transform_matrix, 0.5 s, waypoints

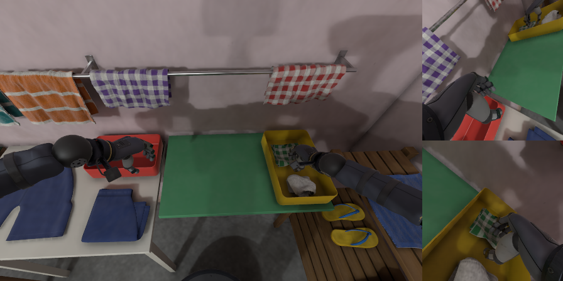R 563 -340 863, 12 1 -99, 99 4 12, 40, tips 15 19 124, 21 75 125, 4 74 125, -13 75 122, -28 77 109. L 469 220 1003, 7 -5 -100, -79 60 -9, 43, tips 15 -18 124, 21 -76 125, 3 -76 126, -12 -77 121, -27 -78 110. Base. Head 0 50. Camera 127 0 1529, 64 0 -77, 0 -100 0
right matrix: -0.045 0.992 0.121 0.563 0.999 0.045 0.007 -0.340 0.001 0.121 -0.993 0.863; gripper: 0.040; thumb: 0.015 0.019 0.124; index: 0.021 0.075 0.125; middle: 0.004 0.074 0.125; ring: -0.013 0.075 0.122; little: -0.028 0.077 0.109
left matrix: -0.605 -0.793 0.071 0.469 -0.796 0.603 -0.053 0.220 -0.001 -0.089 -0.996 1.003; gripper: 0.043; thumb: 0.015 -0.018 0.124; index: 0.021 -0.076 0.125; middle: 0.003 -0.076 0.126; ring: -0.012 -0.077 0.121; little: -0.027 -0.078 0.110
base: 0.000 0.000 0.000
head: 0.000 0.874

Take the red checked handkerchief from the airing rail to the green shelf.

right matrix: -0.126 0.964 0.234 0.558 0.992 0.122 0.032 -0.375 0.002 0.236 -0.972 1.019; gripper: 0.043; thumb: 0.015 0.017 0.124; index: 0.021 0.077 0.125; middle: 0.004 0.077 0.125; ring: -0.013 0.076 0.122; little: -0.028 0.079 0.109
left gripper: 0.044; middle: 0.004 -0.076 0.125; ring: -0.012 -0.076 0.121
head: 0.002 0.874
